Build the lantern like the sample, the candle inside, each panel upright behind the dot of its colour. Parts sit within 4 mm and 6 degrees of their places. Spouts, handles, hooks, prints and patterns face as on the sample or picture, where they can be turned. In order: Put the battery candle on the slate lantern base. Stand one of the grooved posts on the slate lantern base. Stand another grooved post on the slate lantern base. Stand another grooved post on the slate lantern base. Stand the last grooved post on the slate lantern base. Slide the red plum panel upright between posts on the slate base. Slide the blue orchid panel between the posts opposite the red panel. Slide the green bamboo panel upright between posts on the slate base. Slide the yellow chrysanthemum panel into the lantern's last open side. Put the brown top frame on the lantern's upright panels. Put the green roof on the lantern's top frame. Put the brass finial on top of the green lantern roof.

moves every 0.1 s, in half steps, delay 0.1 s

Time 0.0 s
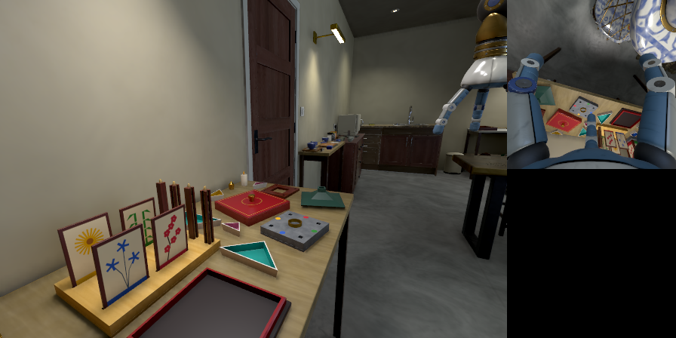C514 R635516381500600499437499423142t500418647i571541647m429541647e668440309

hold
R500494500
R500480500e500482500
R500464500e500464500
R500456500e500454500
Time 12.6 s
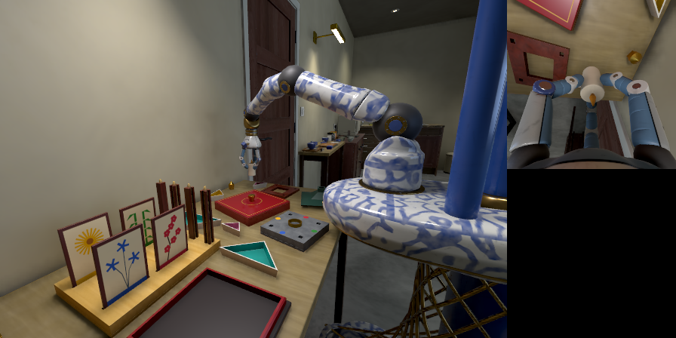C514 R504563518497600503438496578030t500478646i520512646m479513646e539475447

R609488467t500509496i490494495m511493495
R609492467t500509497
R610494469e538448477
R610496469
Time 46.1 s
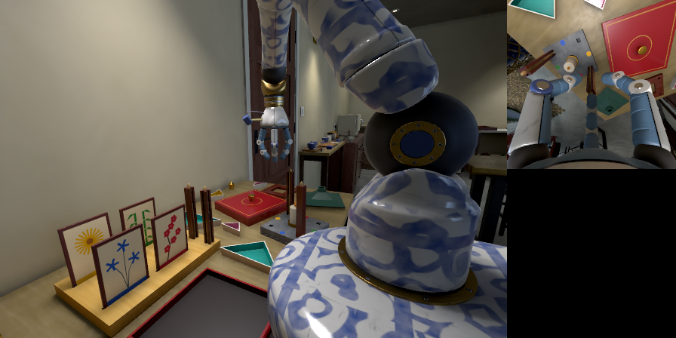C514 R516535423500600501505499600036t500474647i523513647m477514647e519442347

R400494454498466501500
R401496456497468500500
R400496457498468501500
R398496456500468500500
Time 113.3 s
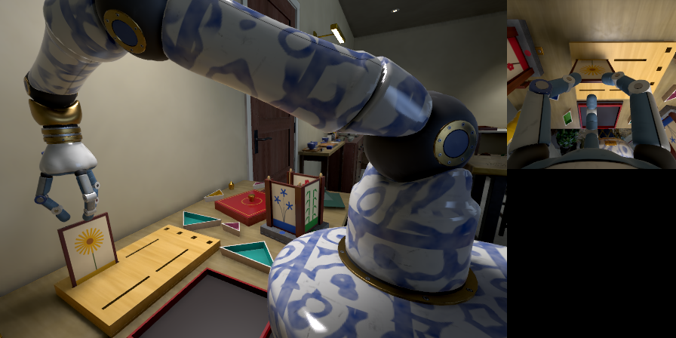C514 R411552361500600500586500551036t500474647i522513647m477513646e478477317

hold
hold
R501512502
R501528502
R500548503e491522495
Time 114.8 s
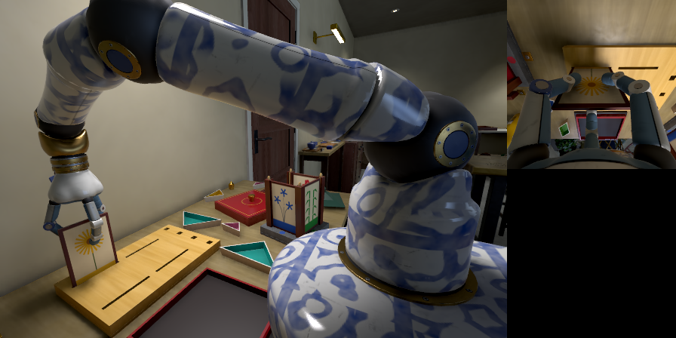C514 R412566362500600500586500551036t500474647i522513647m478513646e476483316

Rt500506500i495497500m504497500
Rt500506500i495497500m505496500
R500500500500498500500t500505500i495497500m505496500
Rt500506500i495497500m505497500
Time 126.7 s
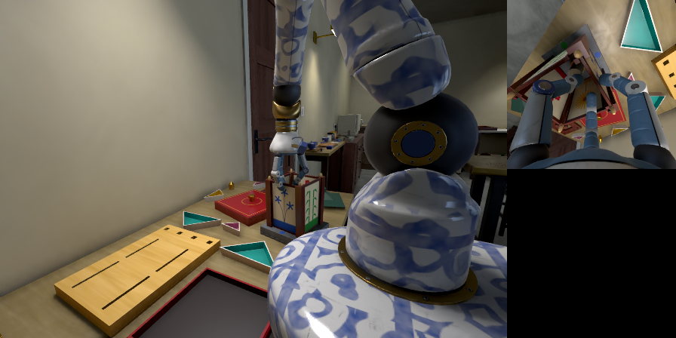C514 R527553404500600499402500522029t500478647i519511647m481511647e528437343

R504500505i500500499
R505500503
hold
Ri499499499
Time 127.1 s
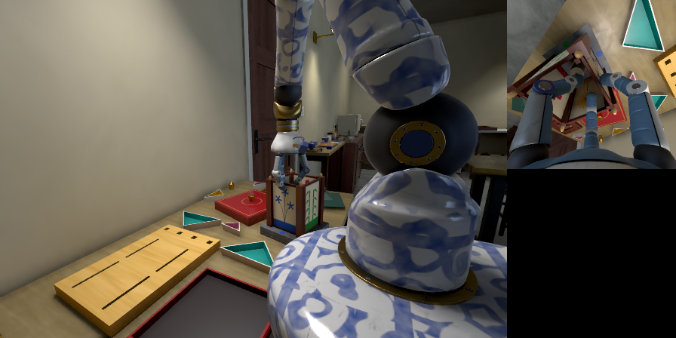C514 R528553405500600499402500522029t500478647i520512647m481511647e528437344

hold
Ri498499499
hold
Ri498498500
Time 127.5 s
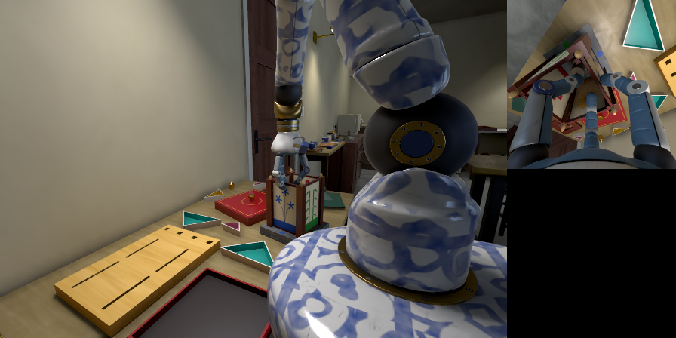C514 R528553405500600499402500522029t500478647i520512646m481511647e528437344

R501500502
hold
Ri498499500
R498498497e495500494
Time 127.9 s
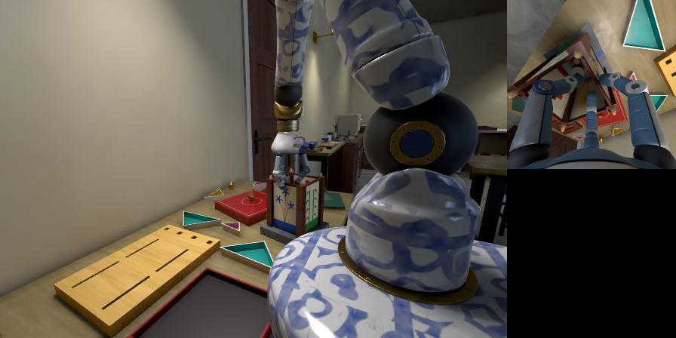C514 R528553405500600499402500522029t500478647i519511647m481511647e528437344

R493494495
R495484497
R500470500i501500500
R508454507i501501500
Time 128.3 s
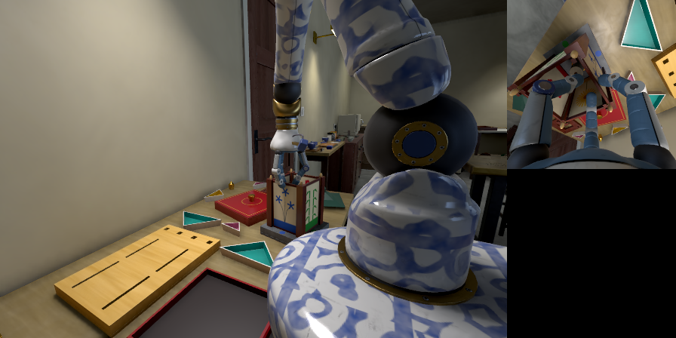C514 R528550404500600499402500522028t500478647i518510647m481511647e529436342

R515444516
R533452535
R549466553
R558488564
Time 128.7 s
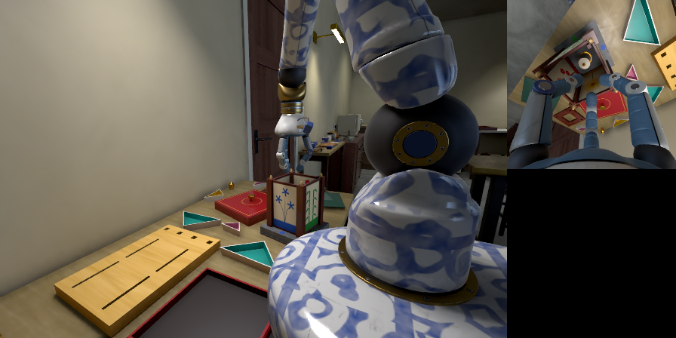C514 R534540411499600499402500522028t500478647i519511647m481511647e532435342

R558506564
R549532553
R537550540e481532556
R522554521
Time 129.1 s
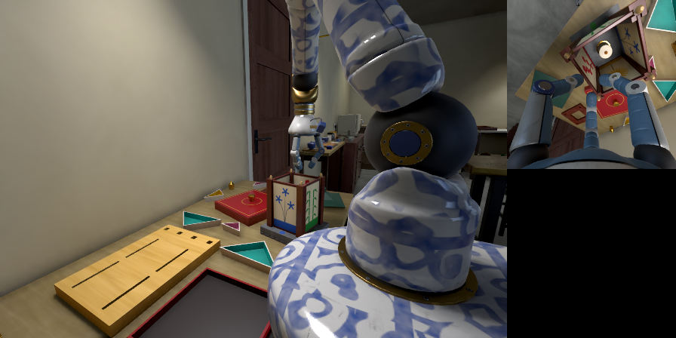C514 R544546422499600499402500522028t500478647i519511647m481511647e529441355

R508546507
R502530499
R499516498
R496508498
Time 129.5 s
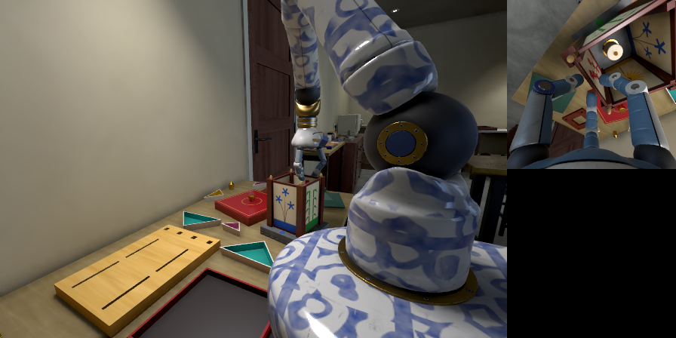C514 R545552423500600499402500522028t500478647i519511647m481511647e528444359

R493502495
R492500493
R494498492
R495500494
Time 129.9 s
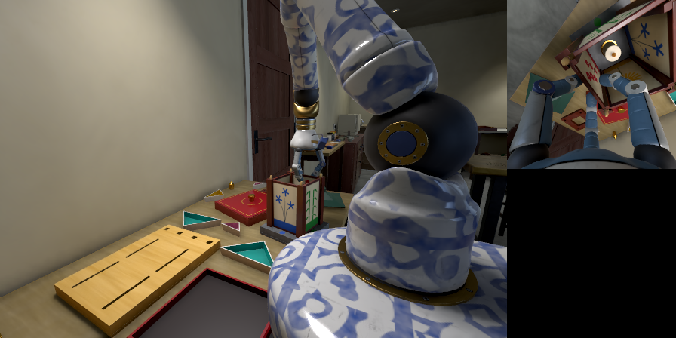C514 R544553422500600499402500522028t500478647i519511647m481511647e527444359

R496500495
R495500497
Rm501500499
Rt500501500
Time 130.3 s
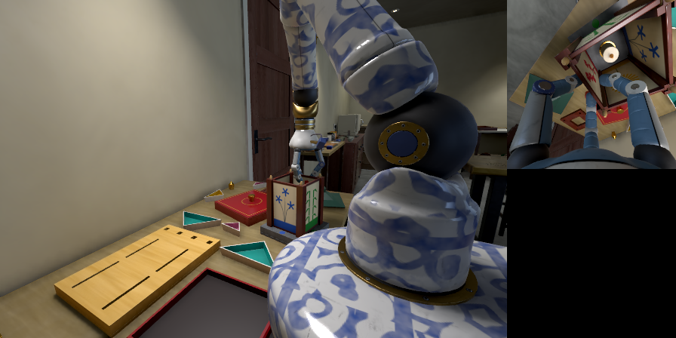C514 R543553421500600499403500522029t500477647i519511647m480510647e527443358

hold
hold
R501496502
R504492505
R504482505m502501500
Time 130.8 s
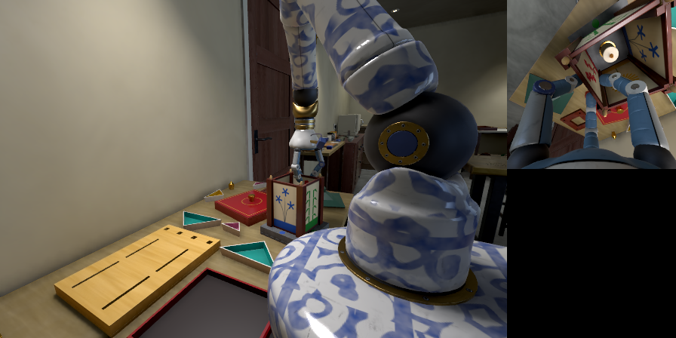C514 R543553422500600499402500522028t500478647i519511647m480511647e527443358

R505468503m501500500
R504452502
R504442505m499500500
R502446503
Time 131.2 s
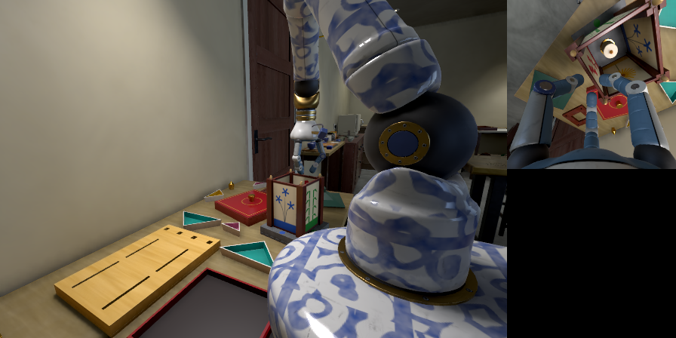C514 R544543422499600500402500522027t500478647i519511647m481511646e530441354

R502458503
R501476502
R500492500
hold
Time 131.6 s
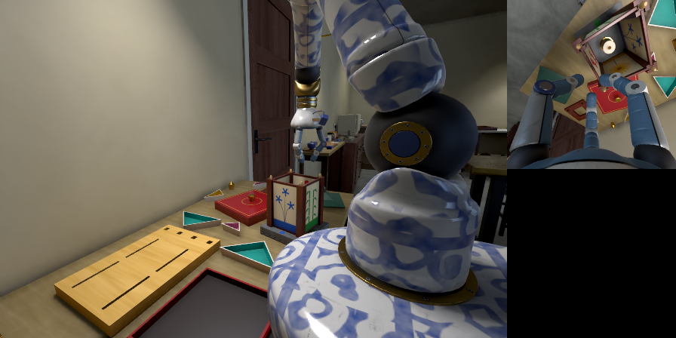C514 R545538423500600499402500522028t500478647i519511647m481511647e531439352

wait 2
B500496500
B499489500
B499482500
B498477500
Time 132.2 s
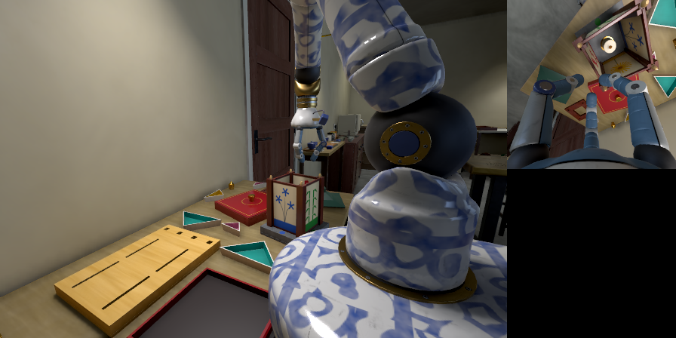C514 R545538424500600499402500522028t500478647i519511647m481511647e532439353

B498472500
B498467500
B497463500
B497458501
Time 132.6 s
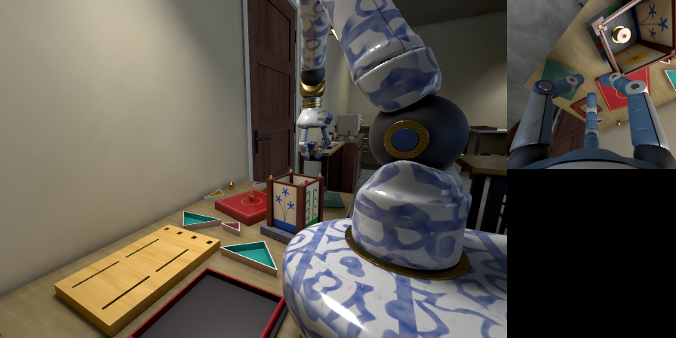C514 R552538434500600499402500522028t500478647i519511647m481511647e538439363

B497454501
B497451500
B496449500
B496447500
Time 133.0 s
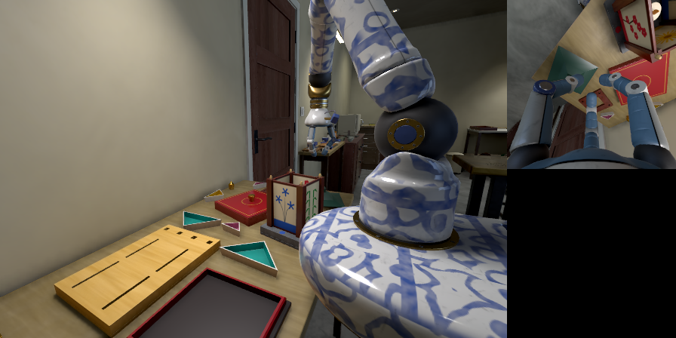C514 R564538452500600499402500522028t500478647i519511647m481511647e552439383

B496445500
B496445500
B496445501
B496445501
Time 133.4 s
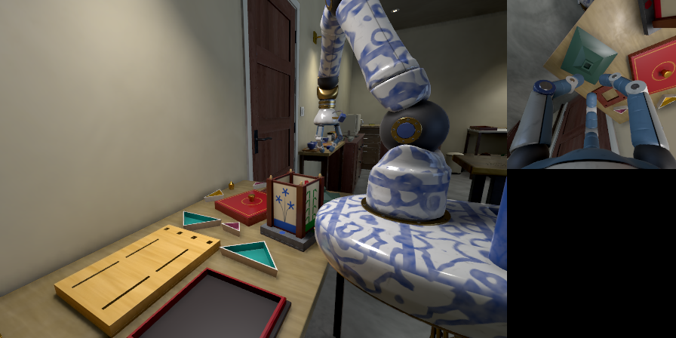C514 R576538471500600499402500522028t500478647i519511647m481511647e565439402

B496446500
B496448500
B497450500
B497453501
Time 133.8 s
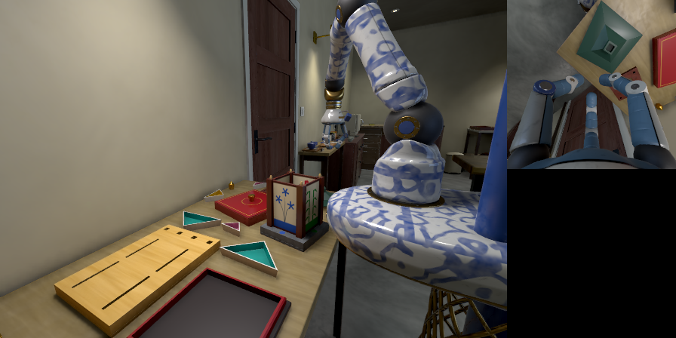C514 R587538488499600499402500522028t500478647i519511647m481511647e574439416

B497457500
B497461500
B498466500
B498471501
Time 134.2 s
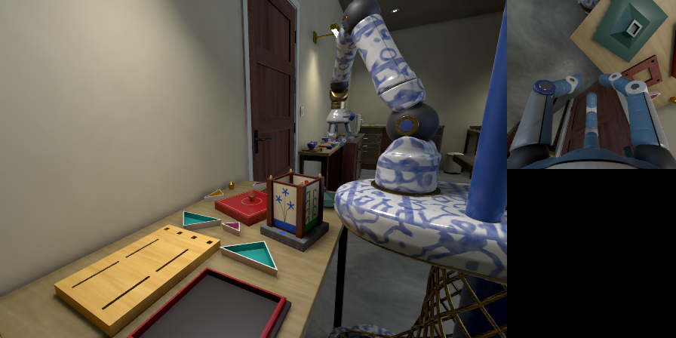C514 R598538503499600499402500522028t500478647i519511647m481511647e584439432

B498476500
B498481500
B499487500
B500493500
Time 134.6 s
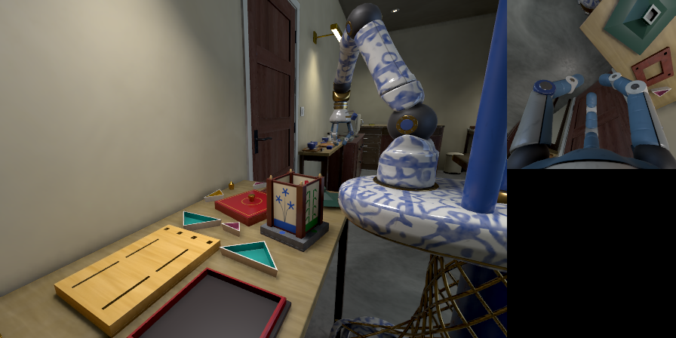C514 R603538512499600499402500522028t500478647i519511647m481511647e590439441

R499498498
hold
hold
hold
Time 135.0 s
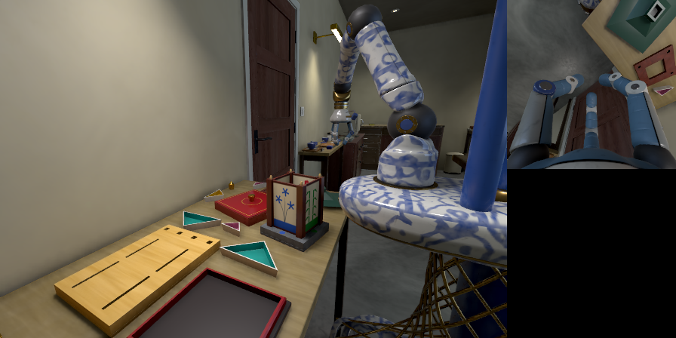C514 R604538513500600499402500522028t500478647i519511647m481511647e591439442

R487492500t500497500i502501500m498501500
R472488497t500492500i507504500m493504500
R449498497500498500500t500487500i512507500m489506500
R431514496500494500500t500488500i511506500m489506500
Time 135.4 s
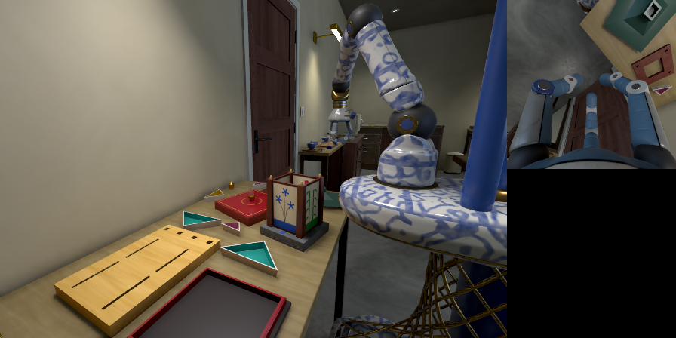C514 R601536513500600499402500522033t500475647i521512647m479512647e591439441

R412528495500492500500
R403534493500490500500
R400536492500488500500
R398536494501488502500
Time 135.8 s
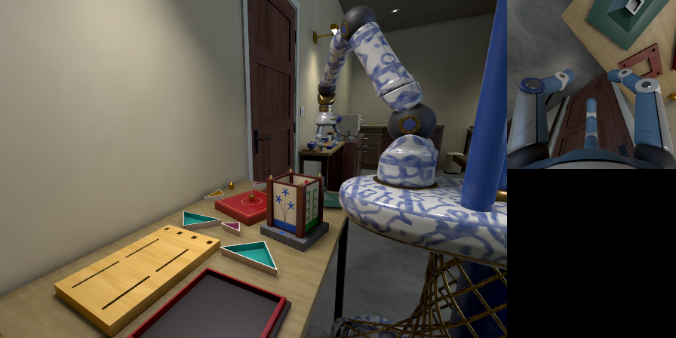C514 R582542512500600499401500515057t500463647i531518647m468518647e582442441

R399536495501488502500e451526503
R401536494500486500500
R400536492500486500500
R400536492501488502500
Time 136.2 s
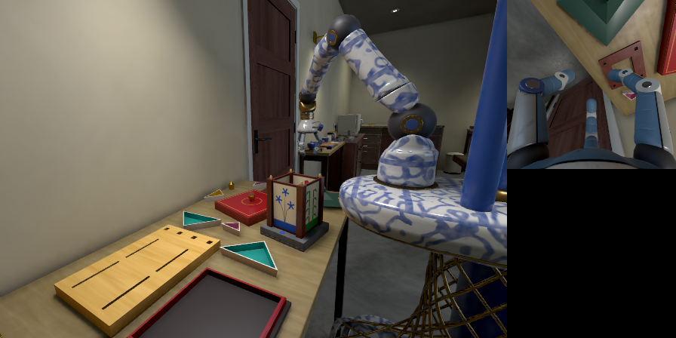C514 R561550511501600499400501506058t500463647i532518647m468518647e572448442

R401538494501488502500
R401542494500486503500
R404546494500486503500
R407550495501488502500
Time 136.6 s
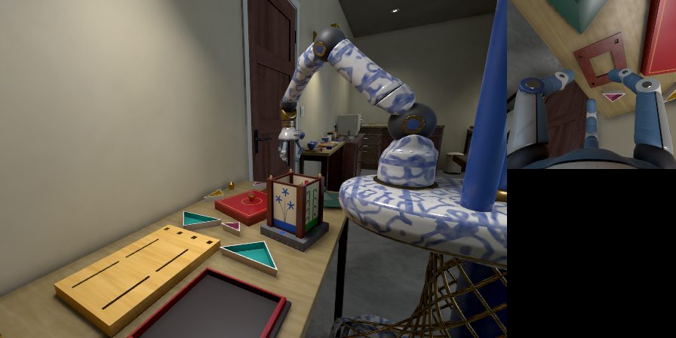C514 R540558509501600499400501496058t500463647i532518647m468519647e562457444

R412556495501490502500e449556507
R419564495501490502500
R436572497501492502500
R456572499
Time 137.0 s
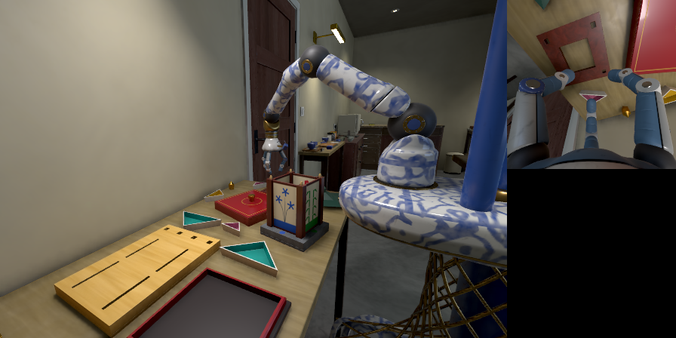C514 R522571508501600500401501489058t500463647i532518647m468519647e552469446

R477554500
R493532501
R500516500
hold
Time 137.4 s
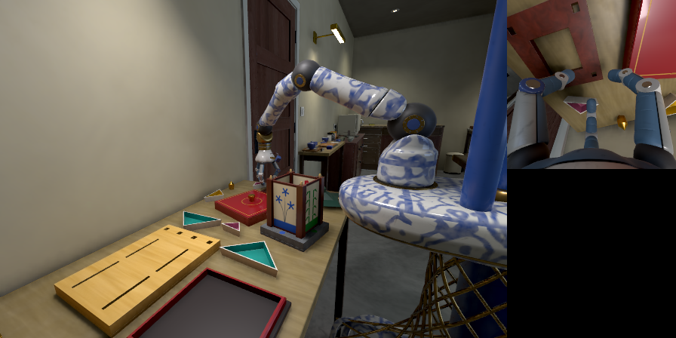C514 R517580508501600500401501488058t500463647i532518647m468519647e550474448

R500502500
hold
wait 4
R503500500
hold
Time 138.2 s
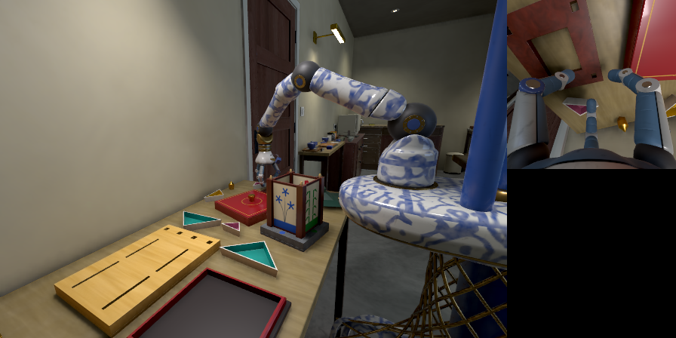C514 R517581508500600500401500488058t500463647i532518647m468519647e550475448

R501498502
hold
hold
R500512500
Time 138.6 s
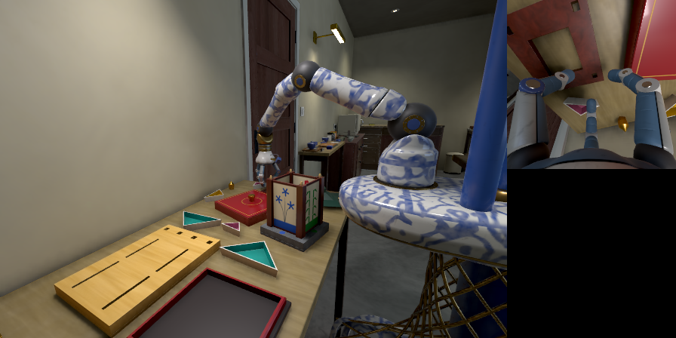C514 R518581508500600500401500488058t500463647i532518647m468519647e550475448

R499524498
R499538498
R500546500
R500540500
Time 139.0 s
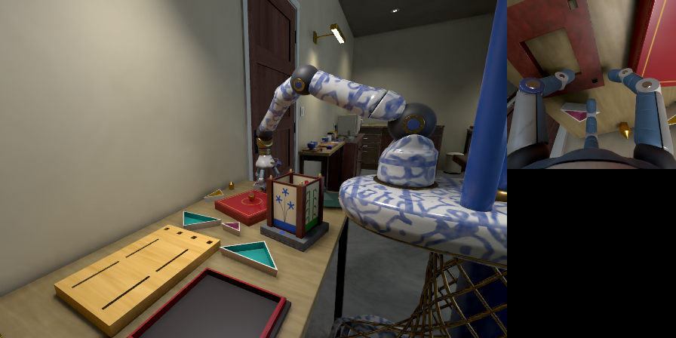C514 R518587508501600500401501488058t500463647i532518647m468519647e549477449

R500526500
R500514500
hold
R500502500
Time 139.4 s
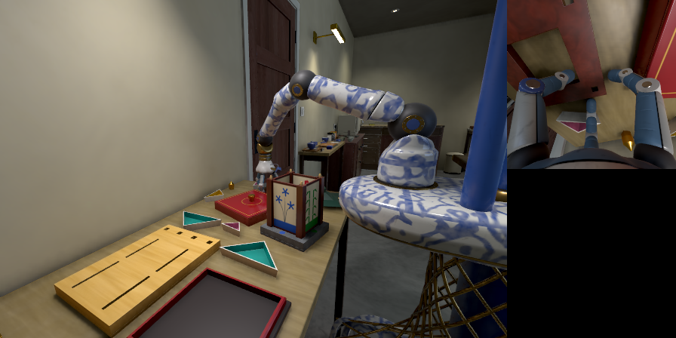C514 R517592508500600500401500488058t500463647i532518647m468519647e548481451

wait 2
Rt500505500i496498500m504498500
hold
Rt500505500i496498500m504498500
Rt500505500i496498500m504498500
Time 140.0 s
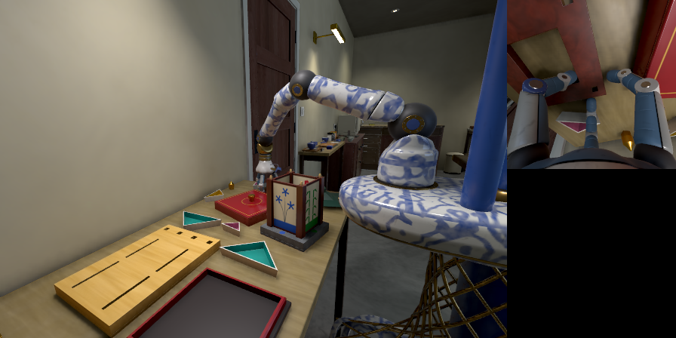C514 R517592508500600500401500488051t500467647i530517647m471517647e548481451

Rt500505500i496498500m504498500
Rt500506500i496498500m504498500
Rt500506500i496498500m504497500
R500502500t500501500i499499500m500499500
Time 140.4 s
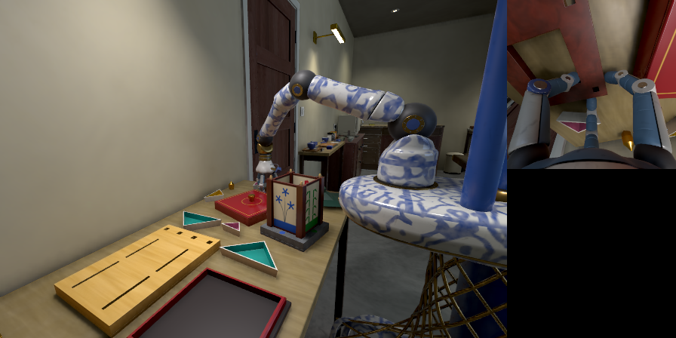C514 R517592508500600500401500488043t500472647i526515647m474516647e548481451

Rt500507497i492495497m508495497
Rt500513494i485491493m516491493
Rt500518492i479488490m521487490
hold
R500492500t500516494
R500476500i481488491
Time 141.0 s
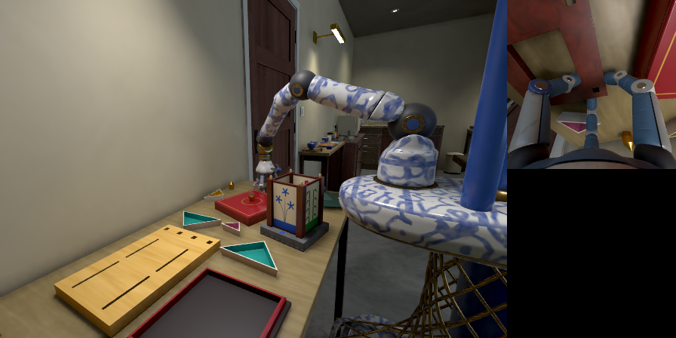C514 R517592508500600500401500488039t500474646i524515646m476515646e548481451

R499454498
R499432496e508462478
R501416489e511454471
R501404479e516444465
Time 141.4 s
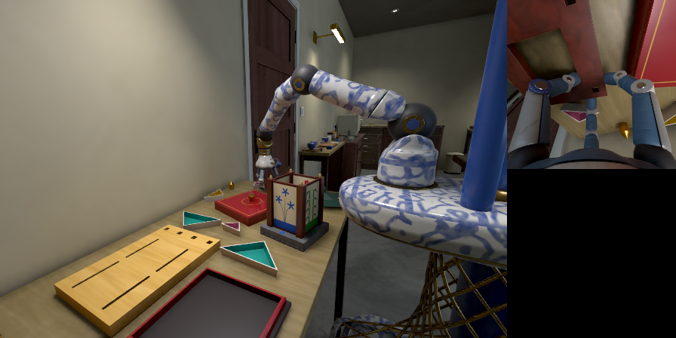C514 R517584508500600500401500488039t500474647i524514646m476514646e549476449

R501400469
R501402456499502498500
R500410444
R502418435499502498500
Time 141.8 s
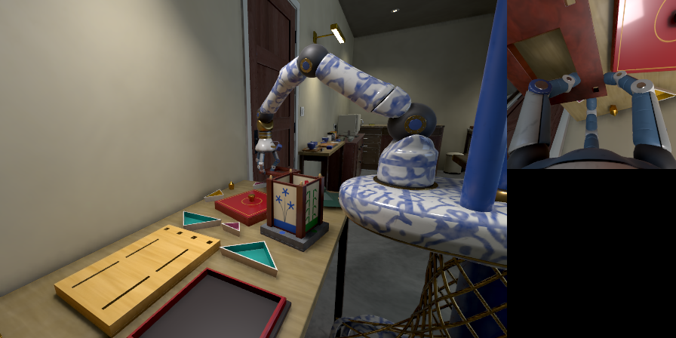C514 R517564502500600500401500489039t500474647i524514646m476514646e554463440

R502426425499502498500
R500434416499504498500
R501442410e534454433
R501450408500502497500
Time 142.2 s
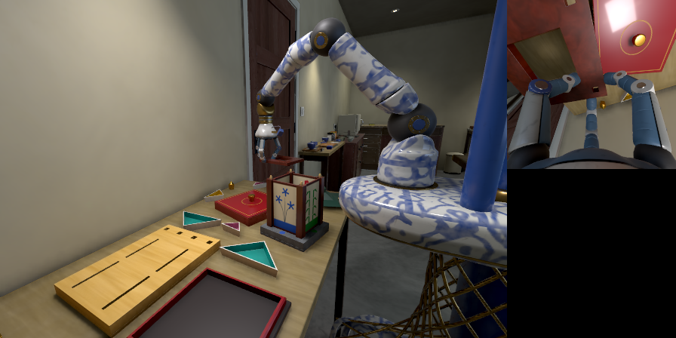C514 R518547484499600500400499491039t500474647i524514646m476514646e563448424

R502458402
R502464399499502498500
R501468398499504498500
R501472398
